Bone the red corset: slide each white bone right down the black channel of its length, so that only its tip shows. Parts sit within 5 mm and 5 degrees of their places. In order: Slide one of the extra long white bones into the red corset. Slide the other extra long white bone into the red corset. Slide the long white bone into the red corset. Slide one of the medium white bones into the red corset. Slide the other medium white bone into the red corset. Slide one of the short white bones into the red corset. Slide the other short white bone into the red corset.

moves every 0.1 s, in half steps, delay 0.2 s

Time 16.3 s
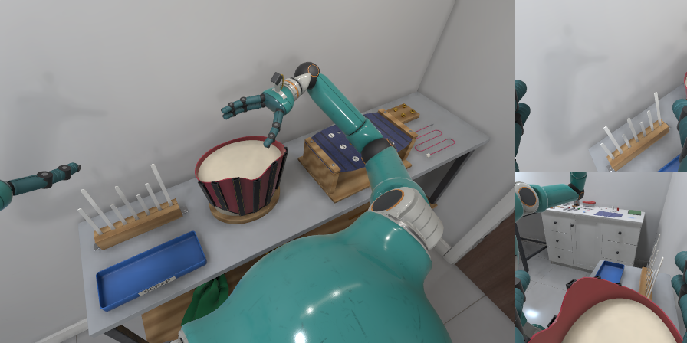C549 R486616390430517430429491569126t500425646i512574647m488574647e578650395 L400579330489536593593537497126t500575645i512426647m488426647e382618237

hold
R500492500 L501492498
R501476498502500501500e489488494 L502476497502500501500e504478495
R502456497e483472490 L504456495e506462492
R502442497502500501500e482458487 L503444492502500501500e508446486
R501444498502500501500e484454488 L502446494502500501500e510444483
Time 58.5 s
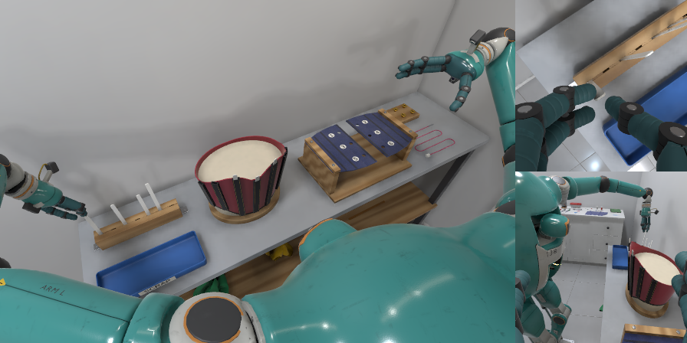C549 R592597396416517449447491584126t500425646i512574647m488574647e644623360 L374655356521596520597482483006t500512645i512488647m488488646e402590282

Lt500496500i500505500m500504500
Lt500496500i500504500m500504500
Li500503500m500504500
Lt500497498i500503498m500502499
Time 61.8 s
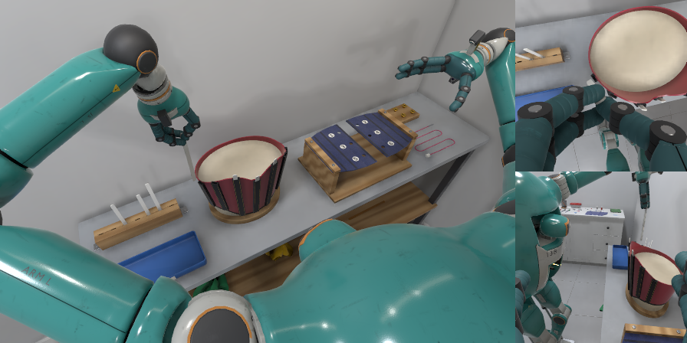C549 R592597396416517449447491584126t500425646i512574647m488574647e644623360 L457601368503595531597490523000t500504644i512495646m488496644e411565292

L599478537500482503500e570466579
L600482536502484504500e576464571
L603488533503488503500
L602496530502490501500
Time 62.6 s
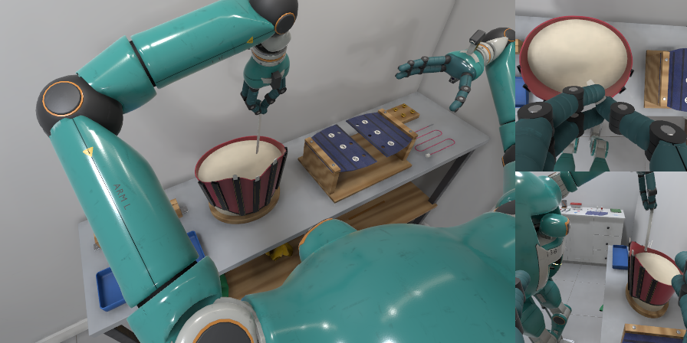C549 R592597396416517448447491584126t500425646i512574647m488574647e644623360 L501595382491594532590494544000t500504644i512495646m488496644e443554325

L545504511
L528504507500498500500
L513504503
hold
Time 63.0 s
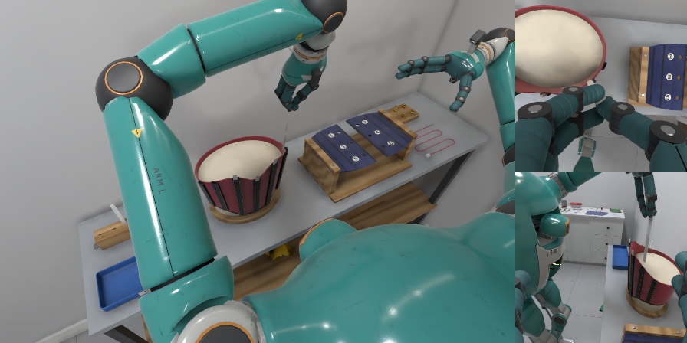C549 R592597396416517448447491584126t500425646i512574647m488574647e644623360 L516596386490594533589493546000t500504644i512495646m488496644e457553332

hold
L500500500
hold
L503508500500498503500
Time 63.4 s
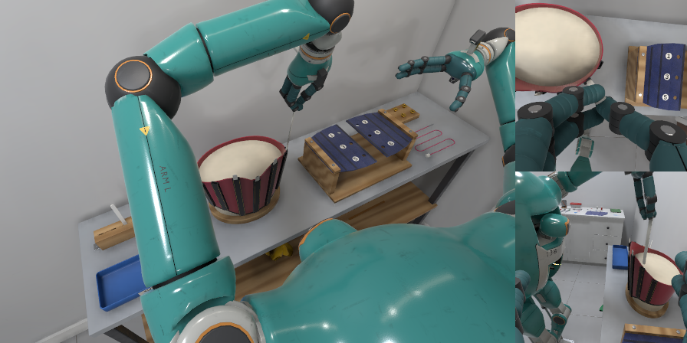C549 R592597396416517449447491584126t500425646i512574647m488574647e644623360 L518596386490594532588493546000t500504644i512495646m488496644e458553332

L504516498500494503500
L504514498500494503500
L504510498
L501510498499498502500
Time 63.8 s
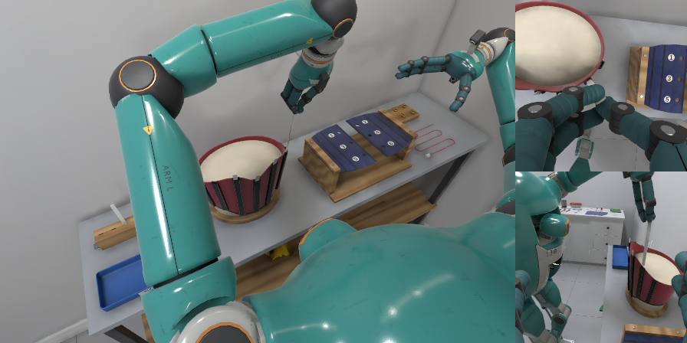C549 R592597396416517449447491584126t500425646i512574647m488574647e644623360 L519599386488594532587495549000t500504644i512495646m488496644e459554333

L497514500t500493497i500510496
L497516500500500500500
L497514500
L499508502
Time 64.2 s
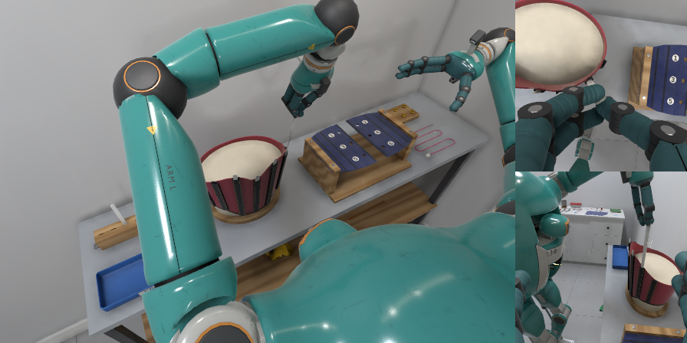C549 R592597396416517449447491584126t500425646i512574647m488574647e644623360 L519601386486594532587496550000t500504644i512495646m488496644e460554334

hold
hold
hold
L497512500
L497528500
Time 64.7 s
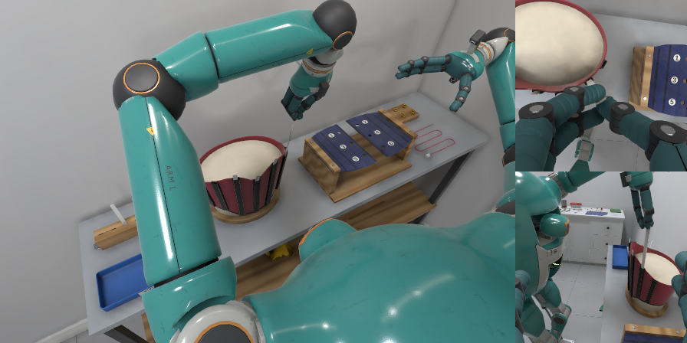C549 R592597396416517449447491584126t500425646i512574647m488574647e644623360 L518603386486594532587496550000t500504644i512496646m488496644e460555334

L494544501497500500500
L493556502495500503500e498518509
L492566504491498505500
L492570504488498505500
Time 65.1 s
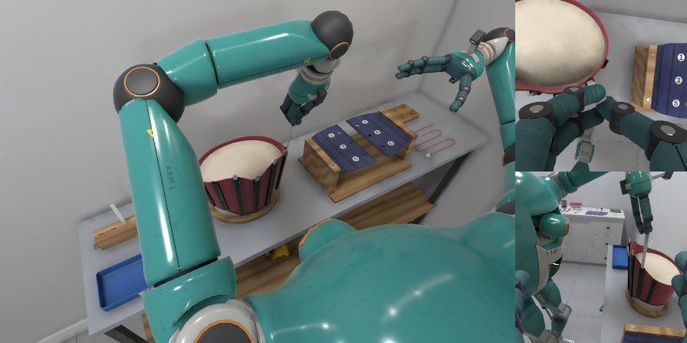C549 R592597396416517449447491584126t500425646i512574647m488574647e644623360 L518608386486594531587496550000t500504644i512496646m488496644e458558335

L489574504486498507500
L489574504486498507500
L492566504488498505500
L493554502489498504500
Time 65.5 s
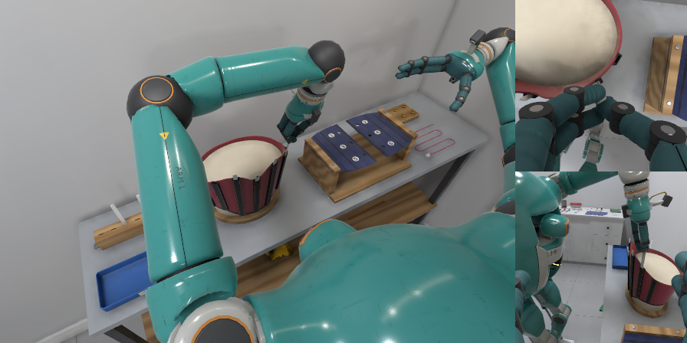C549 R592597396416517449447491584126t500425646i512574647m488574647e644623360 L516624387482596523586504551000t500504644i512496646m488496644e460565338

L494540501492500504500
L494530501
L497520500
L500512500
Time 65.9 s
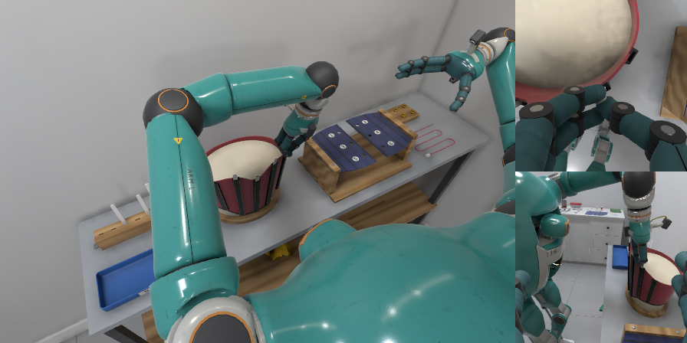C549 R592597396416517449447491584126t500425646i512574647m488574647e644623360 L514636387478596515585512551000t500504644i512496646m488496644e462572341

hold
hold
hold
hold
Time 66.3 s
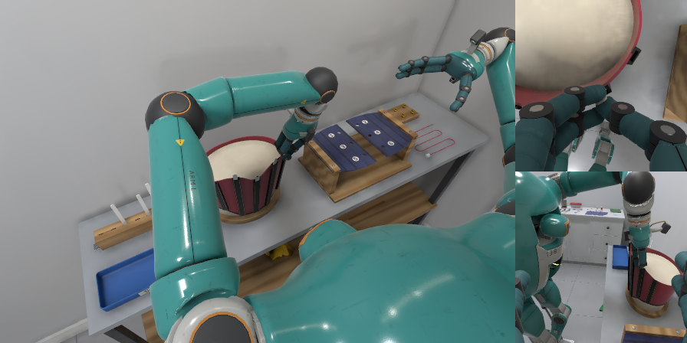C549 R592597396416517449447491584126t500425646i512574647m488574647e644623360 L514638387478596515585512551000t500504644i512496646m488496644e462573342

L499504502t500494498i500507497m500504499
L502502501t500498499i500502499m500501500
L503500503t500501500i500499500m500499500
L506496502t500502500i500498500m500498500
L509486502t500504500i500497500m500497500
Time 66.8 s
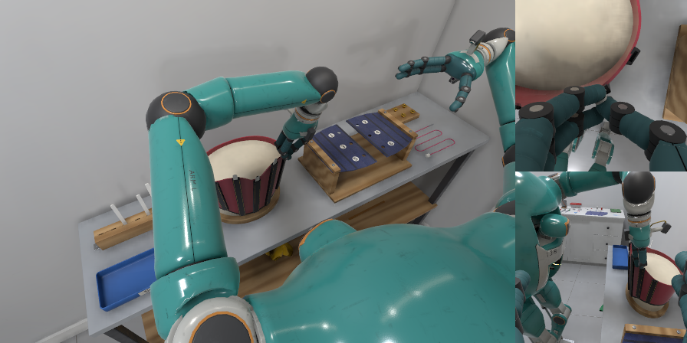C549 R592597396416517448447491584126t500425646i512574647m488574647e644624360 L514638388478596515585512551000t500504644i512495646m488496645e463573342

L510474503t500505500i500497500m500496500
L503456500t500514501i500487500m500486501
L487444494500504497500t500513501i500485499m500488501
L451456490501512496500i500487500m500490502
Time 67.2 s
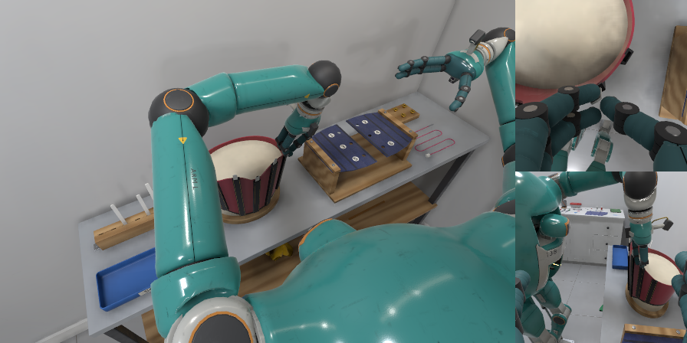C549 R592597396416517449447491584126t500425646i512574647m488574647e644623360 L515634388478596515585512551000t500509644i512490647m488492645e464572342

L415480487501518493500t500505500i500495500m500495501
L396502484500520490500
L393514485502520491500t500501500i500502500m500498500
L395520486501520493500
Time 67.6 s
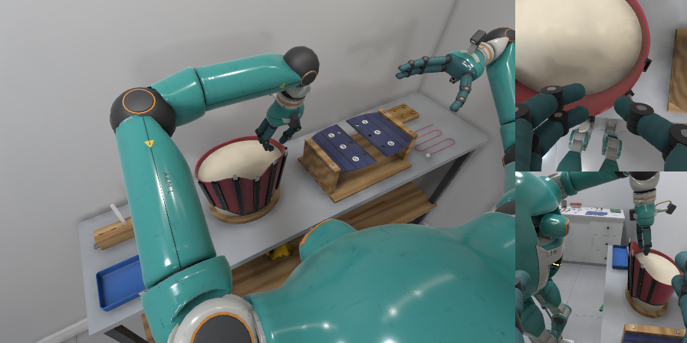C549 R592597396416517449447491584126t500425646i512574647m488574647e644623360 L503626386484597517590508542024t500521645i512478646m488481647e452567337

L396520484501520493500
L395520486501520493500e418516430
L395520486501520493500e426516426
L395520486500520490500e435520425
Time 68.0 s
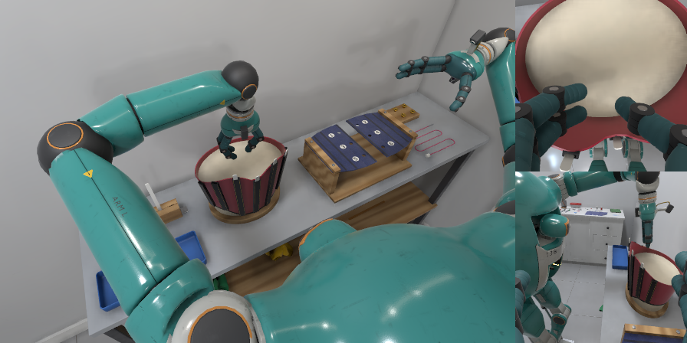C549 R592597396416517449447491584126t500425646i512574647m488574647e644623360 L479631383493598521596501528024t500521645i512480646m488480647e430572324

L396520484500520490500
L395520486501520493500
L395522486501522493500
L395520486502522491500
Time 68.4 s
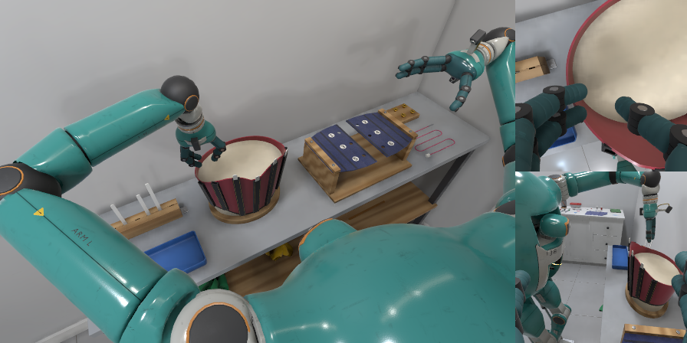C549 R592597396416517449447491584126t500425646i512574647m488574647e644623360 L456635381503598522599494512024t500521645i512480646m488479647e415576307

L395522486502520491500
L396526484501520493500
L401526485501520493500
L415526487501518493500
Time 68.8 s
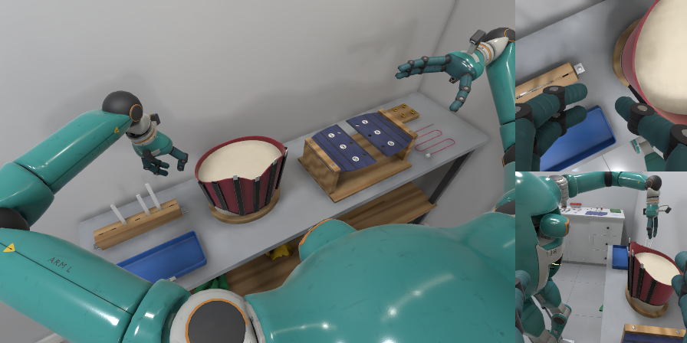C549 R592597396416517449447491584126t500425646i512574647m488574647e644623360 L434640378513597522599487497024t500521645i512480646m488479647e407581294

L435524491501514496500
L455518494501508498500e498504496
L473512496501506498500
L486504499
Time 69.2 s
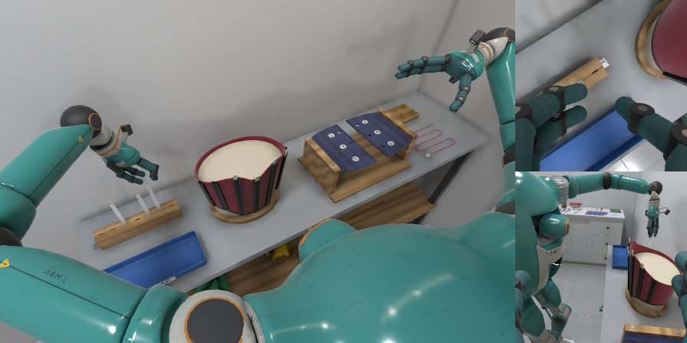C549 R592597396416517449447491584126t500425646i512574647m488574647e644623360 L417645376520596521597483484024t500521645i512480646m488479647e405585289

hold
L500500500
hold
L500504500t500496500i500503500m500504500
L500518500i500504500m500505500
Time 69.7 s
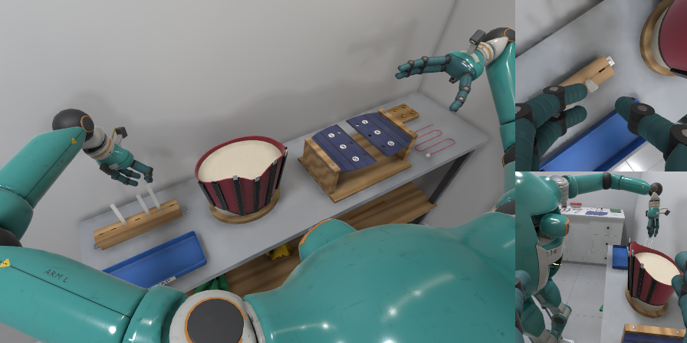C549 R592597396416517449447491584126t500425646i512574647m488574647e644623360 L414646376521595521597482482024t500521645i512480646m488479647e405585289

L500532500497500500500t500496500i500504500m500505500
L500536500t500496500i500504500m500505500
L500532500t500496500i500504500m500505500
L501524498t500496500i500504500m500505500
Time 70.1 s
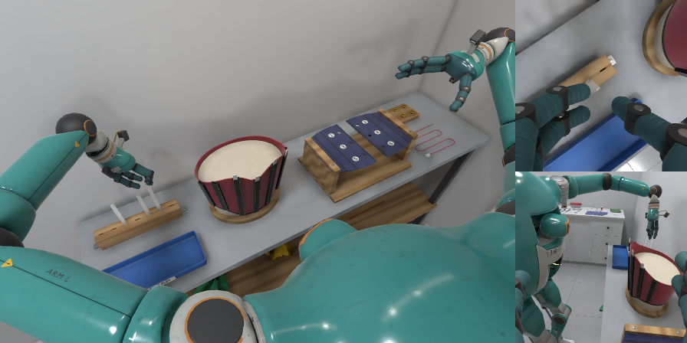C549 R592597396416517449447491584126t500425646i512574647m488574647e644623360 L414649376521596520597482483017t500518645i512483646m488483647e405586289

L501512498t500496500i500504500m500505500
L500506500t500496500i500504500m500505500
Lt500496500i500504500m500505500
Lt500496500i500504500m500505500
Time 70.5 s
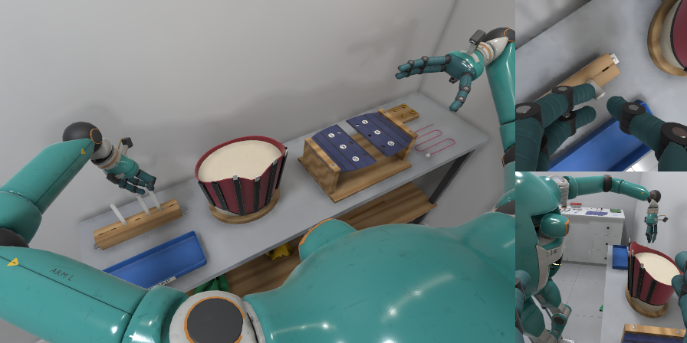C549 R592597396416517449447491584126t500425646i512574647m488574647e644623360 L414655375521596520597482483008t500513645i512487646m488489647e404588290

Lt500496500i500504500m500505500
Lt500496500i500505500m500503500
Lt500497500i500505500
Lt500497499i500502499m500504499
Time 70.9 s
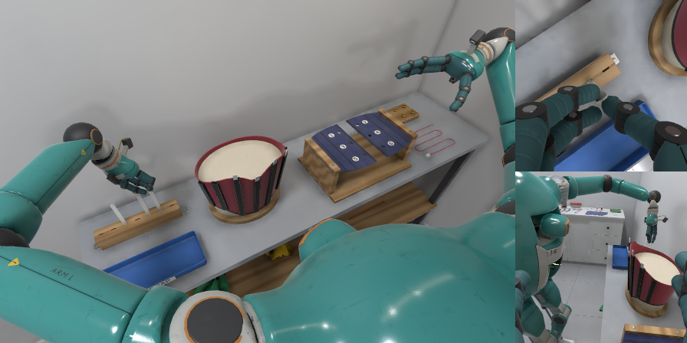C549 R592597396416517449447491584126t500425646i512574647m488574647e644623360 L414655376521596520597482483000t500509645i512491646m488494647e404589290

Lt500493496i500505497m500507497
Lt500489494i500508496m500510495
hold
hold
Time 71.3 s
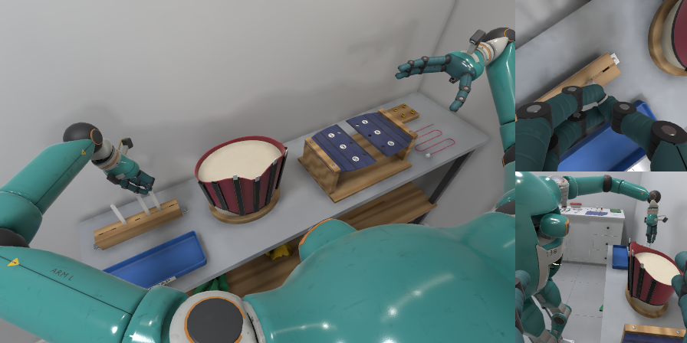C549 R592597396416517449447491584126t500425646i512574647m488574647e644623360 L414655376521596520597482483000t500506645i512495646m488497646e405589290

L500486500t500491496
L500470500
L502452501
L502436501
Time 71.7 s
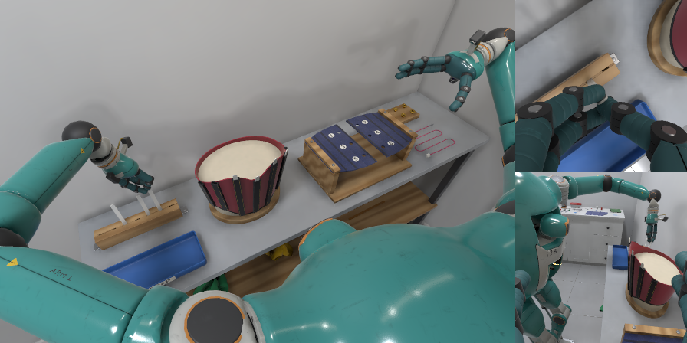C549 R592597396416517449447491584126t500425646i512574647m488574647e644623360 L414653375521596520597482483000t500505644i512495646m488498646e404588290

L504416498
L511404496501502498500
L525404489501508498500
L538412482503514500500e504460485
